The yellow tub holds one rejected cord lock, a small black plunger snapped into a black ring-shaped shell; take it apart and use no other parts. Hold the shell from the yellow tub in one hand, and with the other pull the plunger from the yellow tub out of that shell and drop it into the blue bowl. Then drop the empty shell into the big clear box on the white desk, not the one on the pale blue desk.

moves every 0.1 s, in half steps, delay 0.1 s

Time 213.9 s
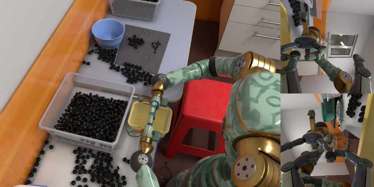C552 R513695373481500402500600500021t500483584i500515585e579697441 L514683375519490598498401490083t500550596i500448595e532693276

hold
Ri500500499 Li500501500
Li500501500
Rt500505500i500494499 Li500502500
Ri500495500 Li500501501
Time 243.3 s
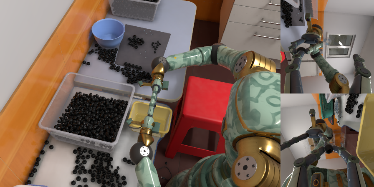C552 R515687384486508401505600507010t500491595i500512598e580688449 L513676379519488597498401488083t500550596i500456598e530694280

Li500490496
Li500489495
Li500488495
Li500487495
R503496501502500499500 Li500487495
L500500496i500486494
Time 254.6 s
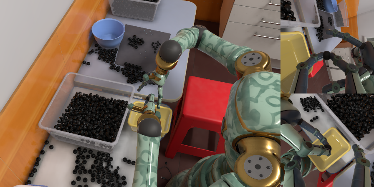C552 R510680386467587464433505574083t500451597i500548597e556668450 L510680385500540592536415538006t500508597i500491597e513670283

R504498498499500503500t500507499i500490497 L502498499502498499500
R504496500t500513495i500488496 Le503512501
R504496500497500503500t500513494i500489494 L504498498503498497500
R503494501494498507500t500510491i500488489 L504500498504498494500e507518501
R503496503491496508500t500512492i500489491 L502500499504496494500
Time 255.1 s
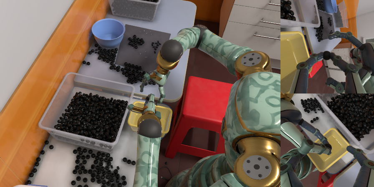C552 R511680386465586463433505574061t500464592i500535593e557668450 L510680385499539592534413537006t500508597i500491597e514672283

R505496502488496512500t500511494i500490494 L502500499506494493500e510524502
R505498502486496513500t500508497i500490498 L504500500509494490500
R505498502484496513500t500510499i500490499 L504500498508494488500e513530501
R506500504481496517500t500512499i500495499 L504502498510494487500
R506504504479494518500t500513498i500498498 L504506498510492487500t500495498i500508497e520540502
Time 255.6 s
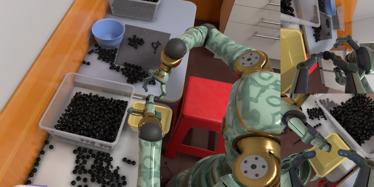C552 R511679387458576451429507570029t500480585i500519585e565669454 L510681385498533594524409533006t500508597i500491597e517678283

R508510503479494518500t500505500i500495500 L506508498512490486500e526548504
R507512501477496517500t500496500e551496513 L506512498512490486500e530550504
R507514501475496517500t500496501 L506514498512492486500e535548505
R507518501475494517500t500497500i500499500 L506516498513492484500e537548506
R510520502475494517500t500502499i500495498 L506516498513490484500e540546507
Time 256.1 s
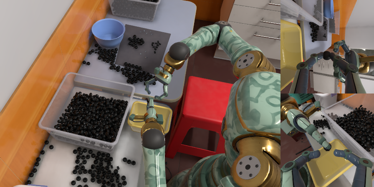C552 R513682388450556434425510565019t500484584i500514585e579668458 L511684384494523597509403524006t500508597i500491597e524690283

R509520501475496517500t500503500i500499500 L506518498511490484500e541544509
R507520501476498515500t500503499i500496499 L507518497511492484500e543542508
R507522501475498513500t500500501i500501501 L507518495512492486500e545542509
R506522499478498514500t500500501 L507518495512492486500e543536510
R506522499480498513500 L507518497510492487500e538528508
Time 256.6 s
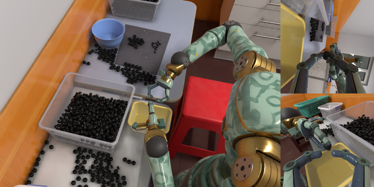C552 R514687388446532422421514560014t500487584i500512584e588668458 L512689384489514598494401514006t500508597i500491597e536702285

R506520499479498511500 L506516498508492488500e534522507
R506518499481498511500 L506514498509494490500e531520506
R506516498484498509500 L506512498507494491500e529518507
R506514498488500507500 L503510497506494493500e525514507
R504510498489500505500 L503508497505496496500e520512507
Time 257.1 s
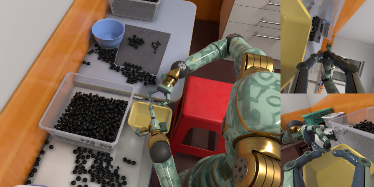C552 R515692388445513417419517556015t500487585i500513585e594680454 L513693384483509598483402506006t500508597i500491597e545708287

R504506498493500503500e511534480 L504506498503498497500e517510508
R502502499e509524485 Le511506506
R502500499e501510493 L502500499502500499500
Re499502498
hold
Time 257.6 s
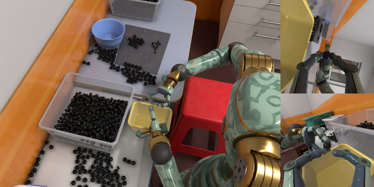C552 R516694388445508417419518556015t500487585i500513585e597687450 L513694384482507598481402503006t500508597i500491597e549711288

hold
R500500496t500502499i500497499 Lt500494497i500511495
R499500492t500505497i500494497 Lt500493497
R496500491t500502499i500498499e493514494
R496500491t500500501i500501501e494516492
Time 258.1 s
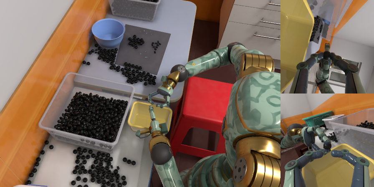C552 R515694387445509417419518556009t500490583i500509583e596687450 L513694384482507598481402503006t500508597i500491597e549710288

R497498493
R499498492t500499501
R499500494
hold
hold
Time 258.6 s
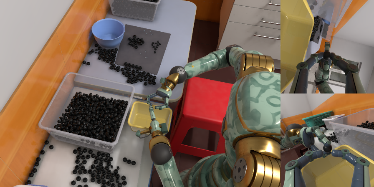C552 R514694386445509417419518556012t500489585i500511585e595689449 L513694384482507598481402503006t500508597i500491597e549711288

R501498497
R498500496
R498500494
R499500494
hold
R501498497
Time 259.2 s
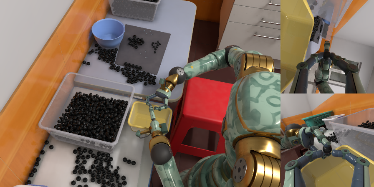C552 R514695385445509417419518556012t500489585i500511585e594689448 L513694384482507598481402503006t500508597i500491597e549711288

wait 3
Rt500505500i500495500
hold
Rt500505500i500495500
Rt500501498i500497498
Rt500503496i500495496
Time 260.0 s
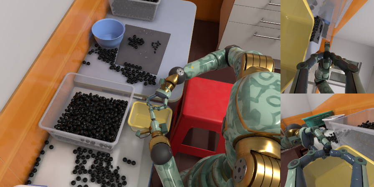C552 R514694385445509417419518556006t500492586i500508585e594689448 L513694383482507598481402503006t500508597i500491597e549711288

Rt500505496i500494496 Lt500492497i500513494
Rt500504498i500494497 Lt500493497i500511495
Ri500493497
Rt500505498i500492496
Rt500505497i500491495
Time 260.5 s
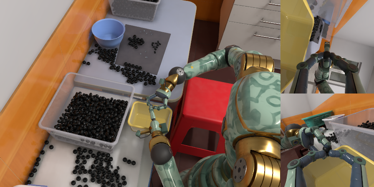C552 R514694385445509417419518556004t500493584i500507584e594689448 L513694383482507598481402503006t500508597i500491596e549711288

Rt500506496i500490494
Rt500507496i500489493
Rt500508495i500488492
hold
Rt500509494i500486490
R503498501
Rt500510493i500485488
R505498502t500511492i500484487
Ri500483486
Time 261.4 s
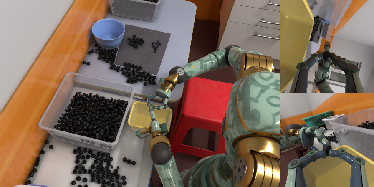C552 R514694385445509417419518556003t500493584i500507585e594689448 L513694384482507598481402503006t500508597i500491596e549711288

R503498503
L501498497
hold
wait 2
R503498501
hold
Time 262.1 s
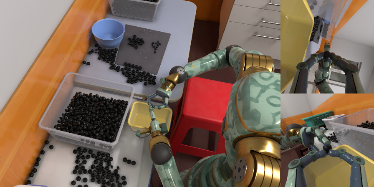C552 R514694386445509417419518556003t500493585i500507585e595689449 L513694384482507598481402503006t500508597i500491597e549711288

R504500500
hold
R502498499 Li500512495
R502498499 Lt500491496i500514493
Lt500493497i500512495
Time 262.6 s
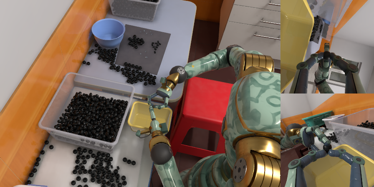C552 R514694386445508417419518556003t500493585i500507585e595689449 L513694384482507598481402503006t500508597i500491597e549711288

Lt500492497i500513494
Lt500488494i500519490
Lt500485492i500522487
Lt500483491i500524485
Lt500481489i500525484
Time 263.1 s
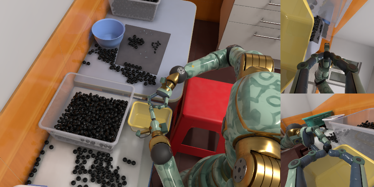C552 R514694386445509417419518556003t500493585i500507585e595689449 L513694384482507598481402503004t500507596i500492596e549711288

Lt500480487i500527481
hold
Lt500481488
Rt500514488i500481482 Lt500484491i500524485
Rt500516485i500479479 Lt500483489i500526482
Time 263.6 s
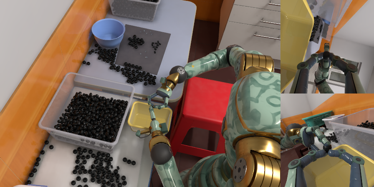C552 R514694386445509417419518556003t500493586i500506585e595689449 L513694384482507598481402503003t500506596i500492596e549711288

Ri500479478 Lt500482489i500527481
Rt500517484i500478478 Lt500483490i500525483
Rt500512490i500481483 Lt500489494i500518490
Lt500492496i500514493
Rt500513489
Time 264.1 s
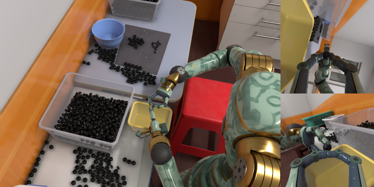C552 R514694386445509417419518556000t500497582i500503583e596689449 L513694383482507598481402503003t500506596i500492596e549711288

Ri500481481
hold
Rt500513488
Rt500509492i500486488
Rt500505495i500492493
Rt500500498i500498498
Rt500499499i500500499
Rt500495500i500505500
Rt500491501i500510502
Rt500491501i500511502
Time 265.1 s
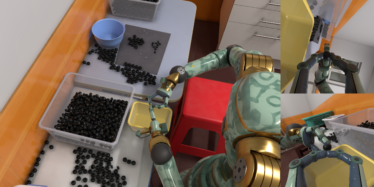C552 R514694386445509417419518556000t500494583i500504583e596689449 L513694384482507598481402503004t500507596i500492596e549711288

Rt500494501i500507502
Rt500498500
hold
Rt500501500
Ri500499499
hold
R501498497t500501500
R500498496i500499500
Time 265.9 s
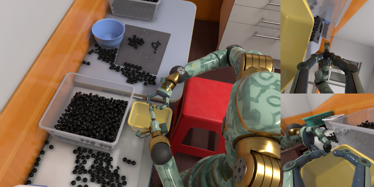C552 R514694386445509417419518556016t500487584i500513585e596689449 L513694384482507598481402503004t500507596i500492596e549711288

R498498494
R498498494
R499498494
hold
hold
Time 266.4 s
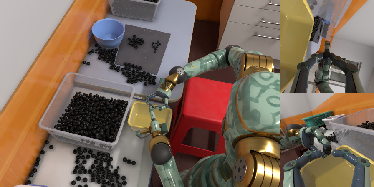C552 R514694385445509417419518556014t500487584i500512585e594689448 L513694384482507598481402503004t500507596i500492596e549711288

Ri500499500
Rt500504500i500495500
hold
Rt500504500i500495500
Rt500503500i500495500
Rt500503500i500499500
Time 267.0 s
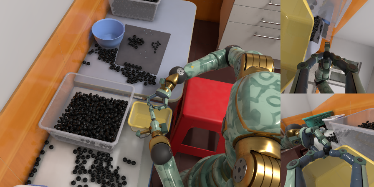C552 R514694385445509417419518556006t500491584i500508585e594689448 L513694383482507598481402503004t500507596i500492596e549711288

Rt500502498i500494496
Rt500508493i500485488
Rt500511489i500480481
Rt500511490i500482484
Rt500513489i500480483
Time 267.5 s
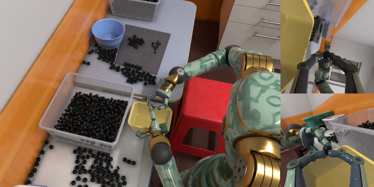C552 R514694385445509417419518556003t500492584i500506584e594689448 L513694383482507598481402503004t500507596i500492596e549711288

Rt500514489
Rt500514488i500479481
hold
Rt500515486i500479479
hold
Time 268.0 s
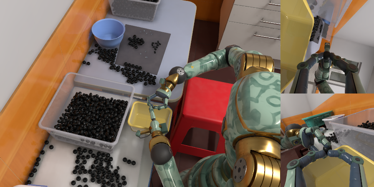C552 R514694385445509417419518556003t500492584i500506584e594689448 L513694383482507598481402503004t500507596i500492596e549711288

Rt500516485i500478478
hold
hold
hold
R503498501 L501498497
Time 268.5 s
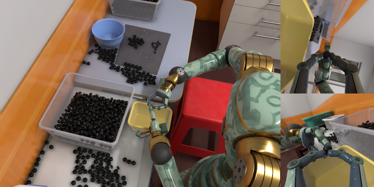C552 R514694385445509417419518556003t500492585i500506585e594689448 L513694383482507598481402503004t500507596i500492596e549711288

R503498503 L500498496e506504504
R503498503 L499498494e509506507
R503498503 L499500494t500489495i500517491e509504505
Lt500486493i500520488e503502503
Rt500516483i500478476 Lt500484491i500522486
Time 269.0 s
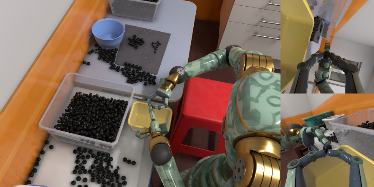C552 R514694386445509417419518556002t500492585i500505586e595689449 L513694383483507598481402503004t500507596i500492596e551712289

Lt500483490i500524484
Lt500481488i500526481
Li500527480
hold
hold
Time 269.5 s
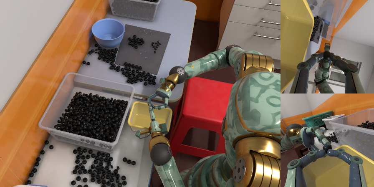C552 R514694386445509417419518556002t500492585i500505586e595689449 L513694383483507598481402503003t500506596i500493596e551712290

R503498503 L498498494
R504498505 L497498493e505502502
hold
hold
R506498504 L496500491
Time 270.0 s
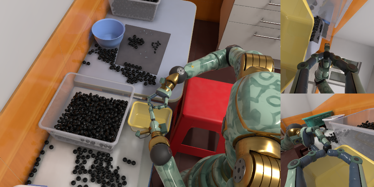C552 R514694386445508417419518556002t500492586i500505586e595689448 L513694383483507598480402503003t500506596i500492596e552712291

hold
hold
R505498507t500516481 L496498491
hold
R507498506 L495498489
R505498502
